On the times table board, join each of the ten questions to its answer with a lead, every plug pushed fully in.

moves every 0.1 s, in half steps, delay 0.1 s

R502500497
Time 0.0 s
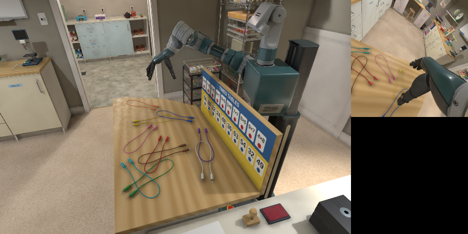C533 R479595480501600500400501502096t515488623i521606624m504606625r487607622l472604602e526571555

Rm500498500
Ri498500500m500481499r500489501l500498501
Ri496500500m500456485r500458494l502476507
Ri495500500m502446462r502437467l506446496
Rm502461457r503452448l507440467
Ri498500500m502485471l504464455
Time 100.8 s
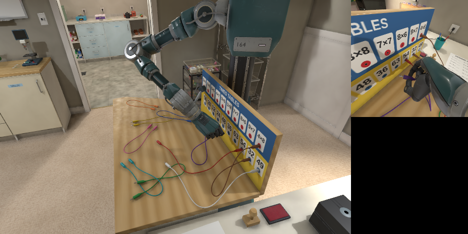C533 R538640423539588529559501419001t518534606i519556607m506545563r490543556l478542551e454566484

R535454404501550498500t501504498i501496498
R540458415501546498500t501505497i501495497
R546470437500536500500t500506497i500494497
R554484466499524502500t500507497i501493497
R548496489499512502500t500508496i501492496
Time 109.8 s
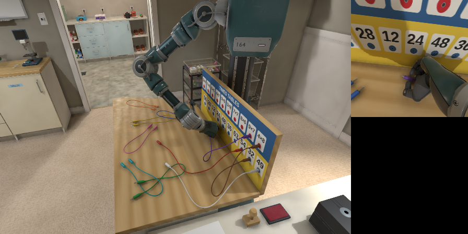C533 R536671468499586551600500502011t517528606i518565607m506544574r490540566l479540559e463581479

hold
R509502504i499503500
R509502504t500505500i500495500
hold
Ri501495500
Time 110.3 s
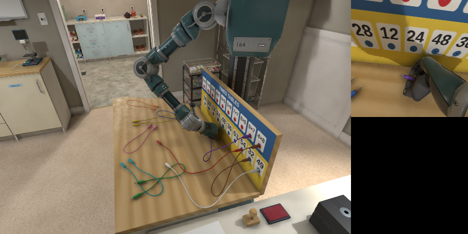C533 R536672468500586550600499502007t517530606i518561608m506544574r490540566l479540559e463582479

Rt501502500i501495500
Rt501502500i501495500
Rt500502500i500495500
Ri499500500
R500502500t500503499i500497498r500500499
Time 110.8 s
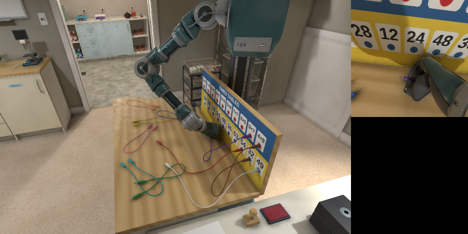C533 R537672468499586551600500502001t518534606i519555608m506544574r490540566l479540559e464582479

R500504500t501506497i502494496m500500497r500500497l500500497
R502506501t501508495i502491494
R502506501m500500497r500500497
R502506501t501510495i501491496m500500497r500500497l501501498
Rt500504499i500498501m500500497l501501498
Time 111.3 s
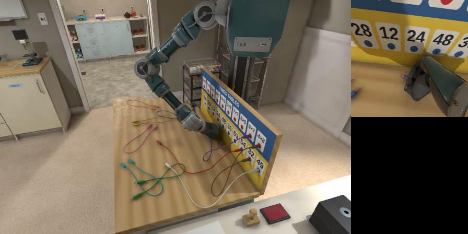C533 R537673468499586551600500503000t518537604i520550603m506544570r490540562l479540557e464582478

Rt499501501i499501503m500500497r500500497l500500498
R502506501m500500497r500501498l500500498
Ri500500502m500500499r500501499l500500499
Rt500502500m500500501r500501501l500500501
hold
R500506503
hold
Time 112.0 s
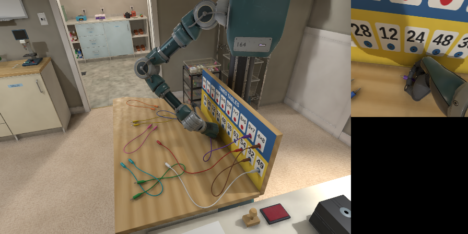C533 R537673468499586551600500503000t518537605i520549604m506544568r490541560l478540555e464582478

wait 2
R500502503i499501502m500500501r500500501l501500501
R499496502t499497501i498508503m500500503r500500502l500500502
R496484502t499493502i497514503m500500505r500499504
R493472502t500491501i498515502m500500505r500498504l500500502
R489464502r500499503
R487466500t500497500l500500501
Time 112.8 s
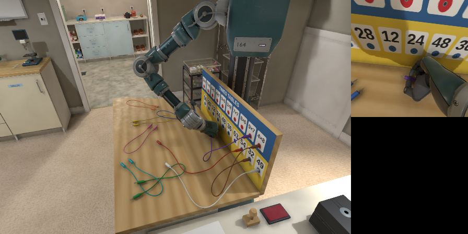C533 R536670468498586550600500503007t517531607i518562608m506544573r490540565l478540557e462580479

R491478498l500500501
hold
R502498501l500499501
hold
Rl501499501
R504498501
R504498501498500499500
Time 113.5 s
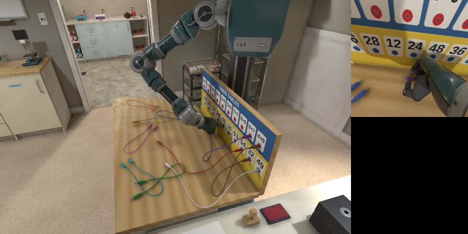C533 R534665468499586550600500503012t518528607i518566608m506544574r490540566l478539559e460577480

R503508500
R502520501
hold
R503506502
hold
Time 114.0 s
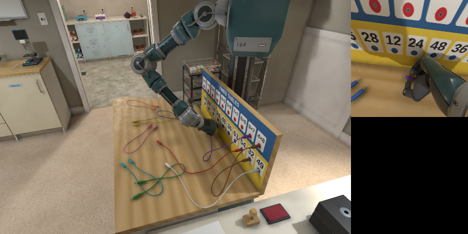C533 R534667468499587550600500503012t518528607i518566608m506544574r490540566l479539560e461578480

hold
R503502500
R511506498500498500500
R518514499502494501500
R517520501
R514524501
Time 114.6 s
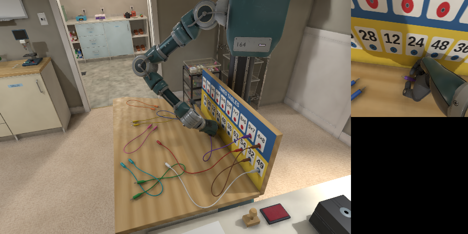C533 R536669468498586550600500505011t518528607i518564607m506544574r490540566l479539560e462580479

R513522502499500502500
hold
R510502503i499504501
R509500504t500503500i500499501
Rt500505500i500496501
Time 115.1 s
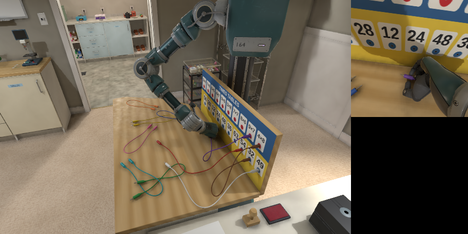C533 R536672468498586550600499504011t518528607i518563608m506544574r490540566l479539560e464582478

R509502504i501495500
Rt500504500i501495500
Ri501495500
Rt500503499i500495500
Rt500499499i500499499
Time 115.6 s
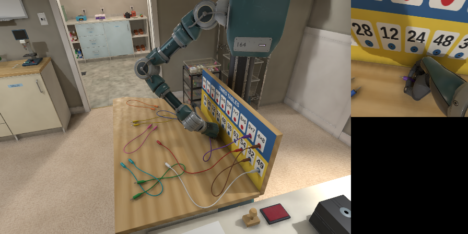C533 R537673468498586550600500505001t517533607i519555608m506544574r490540566l479539560e464583478

R502502501t501503497i501497497m500500499r500500499l500500499
R500504500t501507496i501494496m500500497r500500497l500500497
R503506500t501509496i501492496
R503508500m500500497r500500497l501500497
Rm500500497r500500497
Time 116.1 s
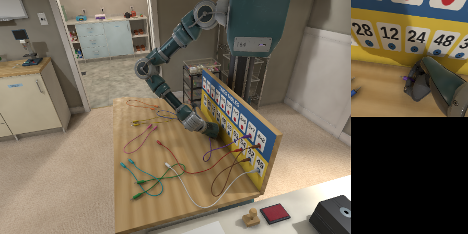C533 R537673468497586550600500505001t518534606i519556608m507544571r490540563l479539557e464583478

Ri502491495m500500497r500500497l501501498
R502506501m500500497r500500497l500500498
hold
R502504501m500500497r500501497l500500498
hold
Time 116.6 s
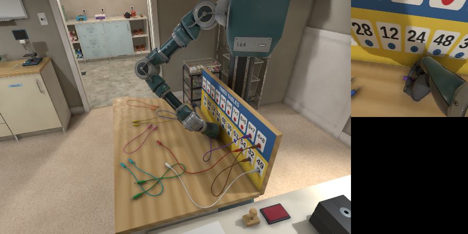C533 R537673468497586550600500505001t519534606i520555607m507544567r491540559l479539554e464583478

Rt499508496m500500497l500501498
Rm500501498r499501499
hold
hold
R503502500t500504497i500496498
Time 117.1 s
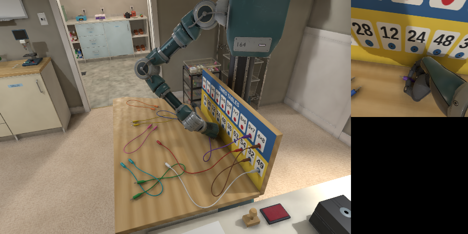C533 R537673468497586550600500505001t518534607i520555607m507545563r490541557l479540552e464583478

R501498498t501500500i500500501
R498486499t501499500i500502501r501500500
R493472500t500498499i500502500
R487464500t499495500i499508500m500499504r500500502l500499502
R486466499t499494499i498510500m500498507r499499504l500499505
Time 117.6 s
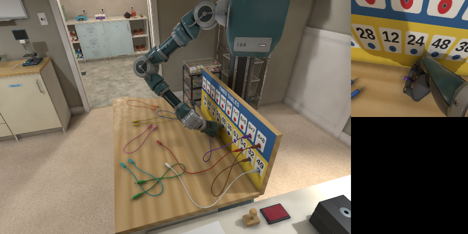C533 R536669468497587550600500505004t519532607i519556607m507545563r491541557l479540552e463581479

R492478501t499497500m500499507
R499490502500500500500m500500506r500499506
Rl500500502
Rm500500503r500501503
Rr500500502l501500502
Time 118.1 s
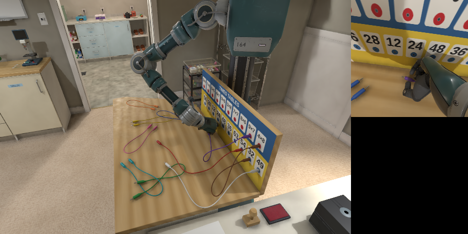C533 R534665468497587550600500505012t517528607i518566607m507543573r490540565l478539557e460577480

R502490501r500500501
R503482502r500500501l501500502
R504492501l500500501
R504510501
R503520500
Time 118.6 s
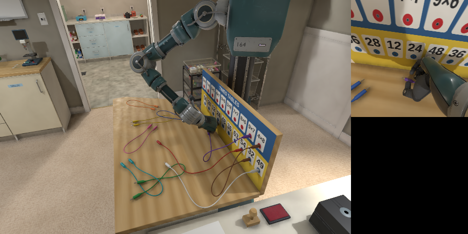C533 R534663468497587550600500505012t517528607i518566607m507543574r490540566l479539559e460576480

R502518501
R502512501
hold
hold
hold
R507504500500502500500
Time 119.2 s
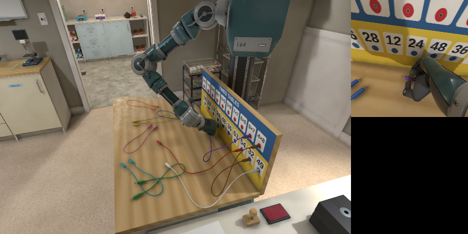C533 R534667468497587550600500505012t517528607i518566607m507543574r490540566l479539559e461578480

R514510501501506498500
R516518502501506498500
R512526501
R509526502i500501501
R509522502
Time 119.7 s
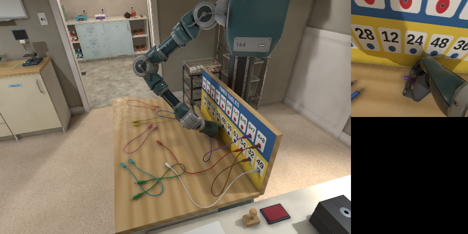C533 R536671468500586550600499502011t517528607i518565607m507543574r490540566l479539559e463581480

R508518503i499502501
R508514503
Rt500505500i500495500
Ri501495500
Ri501495500
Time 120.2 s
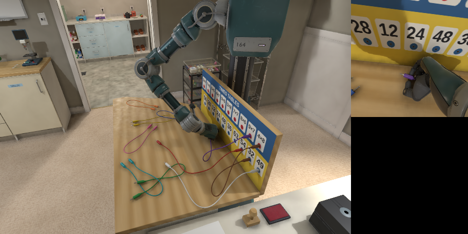C533 R536674468501586551600499501007t517530607i518562608m507543574r490540566l479539559e464583479

Rt500503500i501495500
Ri500495500
Ri500497500
R500502500t501502498i501496498m500500499r500500499
R500506500t501507496i502492495m500500497r500500497l500500498
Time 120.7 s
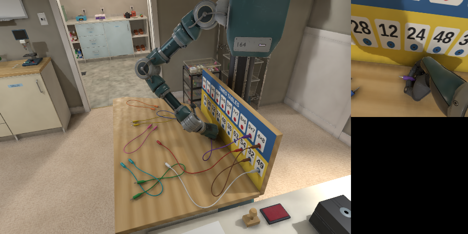C533 R537674468500586550600499502002t517533607i518557609m507543574r490540566l479539559e465583479

R502508501t501510495i502490494l501500497
R502508501m500500497r500500497
Rm500500497r500500497l501501497
Rm500500497r500500497
Rm500500497r500500497l500500498
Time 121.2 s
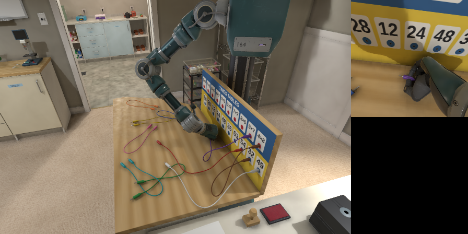C533 R537675468499586550600500502000t519534606i519555607m507543569r490540561l479540555e465583479

R502504501m500500497r500500497l500500498
hold
R502506501m500500497r500501498l500501498
hold
hold
R502494501m500501498r499501499l500501499
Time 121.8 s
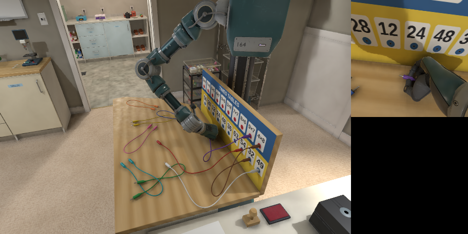C533 R537675468499586550600500502000t519534606i519555607m507543564r490541558l479541552e465583479

R503478500
R502460497500502500500
R500446493500506500500m500501500r500501499
R501436478500520500500
R503434460502536501500
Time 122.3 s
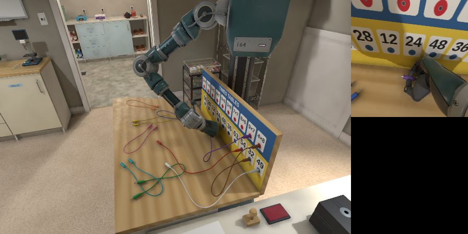C533 R537668467500587550600500500001t518534606i519555607m507545563r490542556l478542551e462580480

R504442442503552500500
R504454432504562498500
R504464428504566498500
R506472426504566498500
R506480426502566497500
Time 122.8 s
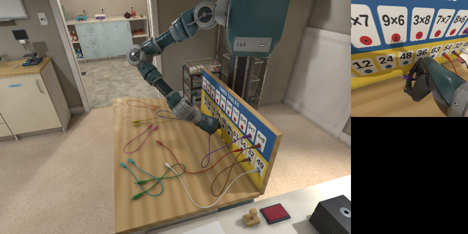C533 R538654452523585547590500456001t518534606i519555607m507545563r490542556l478542551e456570485

R506488426501566498500
R506498429501566498500
R506508429501564498500
R511514436501560498500
R521512443501554498500
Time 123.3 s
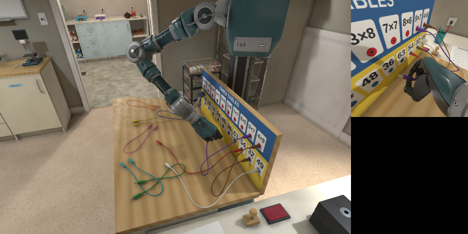C533 R539652432547584528551500414001t518534606i519555607m507545563r490542556l478542551e456568488

R537512465500540497500
R546512485500528500500
R541510499499514502500
R528506503499506502500
R514504501
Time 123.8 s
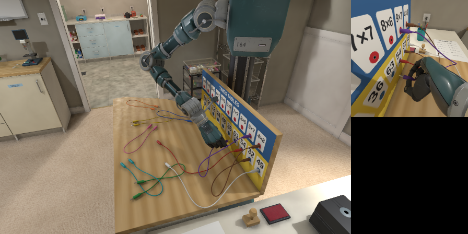C533 R548654424555583512521500402001t518534606i519555607m507545563r490542556l478542551e469582499

R509502502
hold
hold
hold
R507506500500504500500
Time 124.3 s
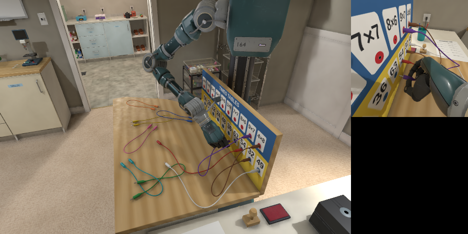C533 R550655424555583511521500402001t518534606i519555607m507545563r490542556l478542551e471584500

R513512500500508500500
R513510502
R512502501
R509500502
R510500503
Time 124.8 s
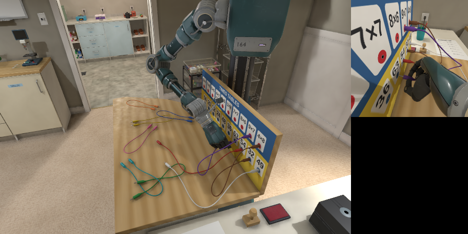C533 R552656424555583509517500401001t518534606i519555607m507545563r490542556l478542551e474586503

R512498504
R513496502
R512494501
R512494501
R510496503
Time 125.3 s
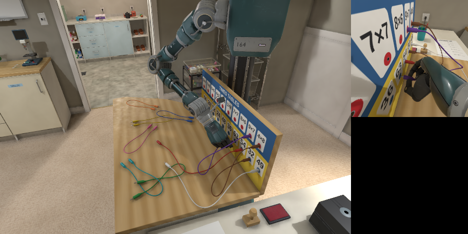C533 R554656425555583509517500401001t517534606i519556608m507545563r490542556l478542551e476587504

hold
hold
hold
hold
R516500505501504498500
R526500509501508496500t503515492i503485491m500500501r500501500
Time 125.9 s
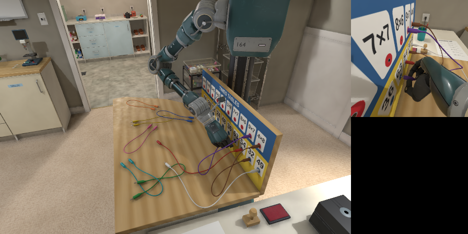C533 R554655424555583509517500401001t516535606i519556608m507545563r490542556l478542551e477588505

R532498511501510496500t504521487i504480486
R532498511501512496500
R534498511502510494500i505479486m500500499
R536498512501506496500
R534498511501504496500
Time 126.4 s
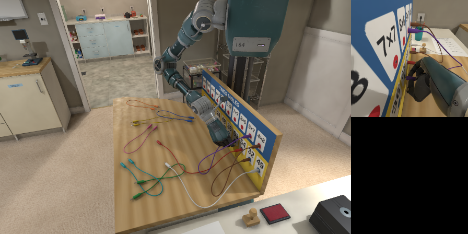C533 R557655426558581505508500400000t511536604i519555607m507545563r490543556l478542551e483590511

R530498510
R515498506500498500500
R504498501500492503500
R503500502
R504500501
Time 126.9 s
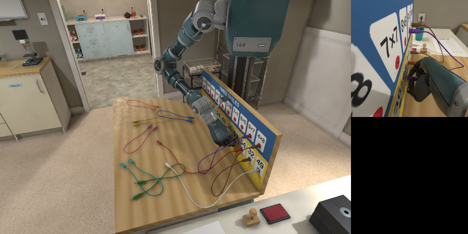C533 R558655425558581506510500401000t511536605i519555608m507545563r490543556l478542551e483590510

Rt509521488i505479485
hold
R502500501500500500500
hold
hold
hold
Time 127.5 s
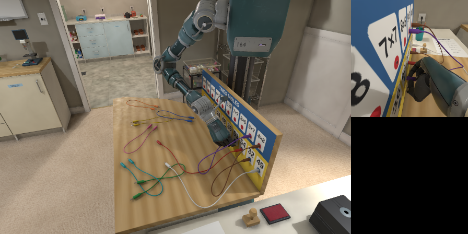C533 R557655425558581506510500401000t511536605i519555608m507545563r490543556l478542551e482589510

Rt509521487
Rt508517490i504484488m500499502r500499501l500500501
Rt507505497i501497496m500499507r500499502
Rt505495501i499509499r500497506l501498504
R503500500t505492502i499511500m500500505r500498508l501498507
Rt503491503i498511501r500499508
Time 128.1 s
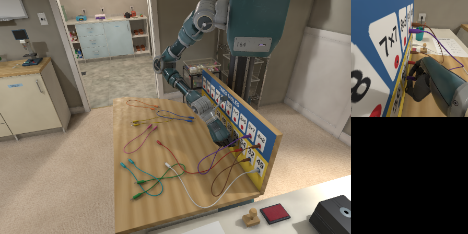C533 R557655426558581506510500401004t516533606i518560607m507544569r490540560l479540554e482589510

Rt501495500i499505500m499500503l500499504
Rt500499499i500501500m499500504r500501504
Rt500501499i500498500m499500504
R494502498500494500500m500500505
R485504496500486500500i500499500m500500505
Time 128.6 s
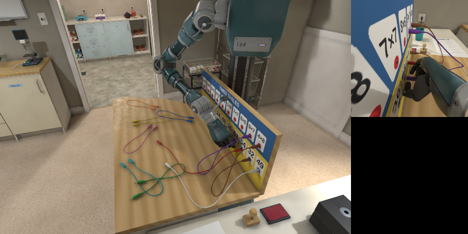C533 R557655426558581506510500401013t517527606i517567608m506543572r490540568l479539560e482589510

R476506495500484500500m500501505
R475504493503486500500
R484502498r499500500
R494500498500496500500m500500501r500500499
Rr500500498
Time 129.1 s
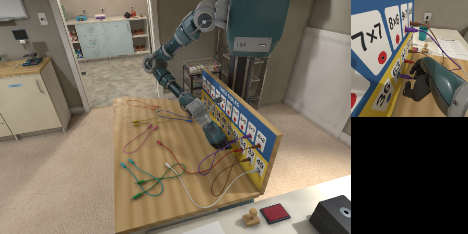C533 R552655425557581513521501402012t517528606i517566608m506544577r490541568l478539560e471585500

Rm500500499
Rm500500499
Rm501500499
Rm501500498
Rt500503500i500497500m500500498
R500500500500502500500t500505500i501495500
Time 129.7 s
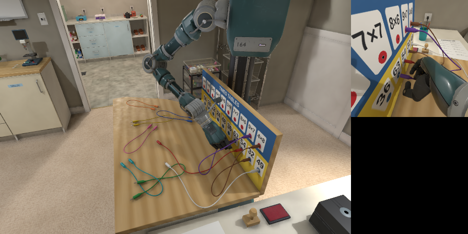C533 R552655425557581513521500402012t517528606i517566608m507544575r490541566l478539560e471584499

R497500500i501495500
Ri501495500
R500500500i500495500
Rt500502500i500495500
Rt500503500i500495500
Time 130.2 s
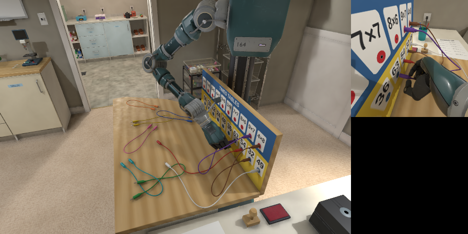C533 R551655425557581512520500402003t517533606i518558608m506544574r490541566l478539560e470584499

Rt500503500i501495500
Rt500503500i500499500
Rt500500499i500498499
Rt501503498i501495497m500500498r500500498l500501499
Rt501505497i502492496m500500497r500500497l501500497
Rt501507496m500500497r500500497l501501497
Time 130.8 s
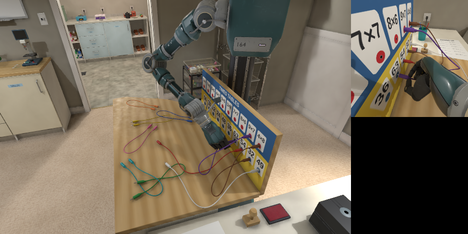C533 R551655425557581512520500402000t517535606i519555608m506543574r490541566l478539559e470584499

R504500501i501491495m500500497r500500497
R506500502t501509496i501491495m500500497r500500497l501500498
Rm500500497r500500497l500500498
Rt501510495i502490494m500500497r500500497l500500498
Rm500500497r500500497l500500498
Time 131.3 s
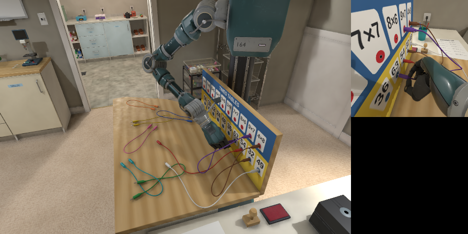C533 R551656424557581512520500402000t518536606i520554608m506544569r490541561l479540555e470584499

Ri501490494m500500497l500501498
Rm500500497r500501498l500501498
R509500504t502514492i502486491m500501498
R516500505t503520487i504481486l500501499
R521498506t503520487m500501499r499501499
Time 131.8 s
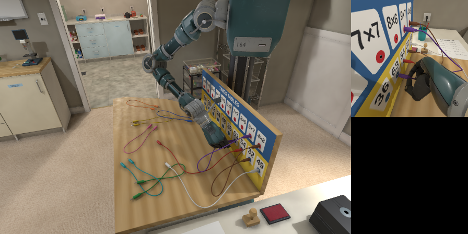C533 R551656424557581512520500402000t517537605i519552607m506544564r490541558l478541552e471584500

R525498507
R527496508t504518489i504483488r500501499
R528494509r500501499
R527494511i504482486
Rt505519487i505480485
